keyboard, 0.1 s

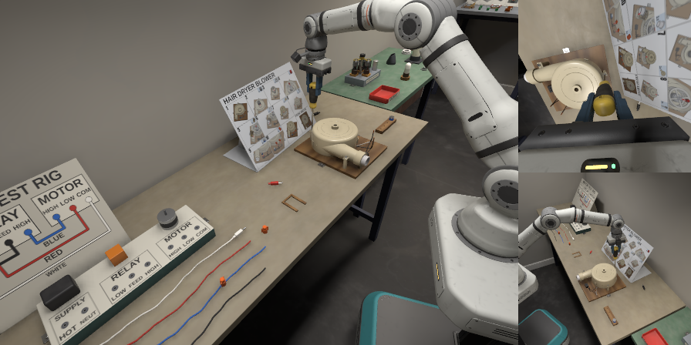R 167 469 1019, 0 100 1, -62 0 78, 32. Base. Camera 701, -5 64 77, 100 8 0

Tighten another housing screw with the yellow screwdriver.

> a1 w1 e3 x11
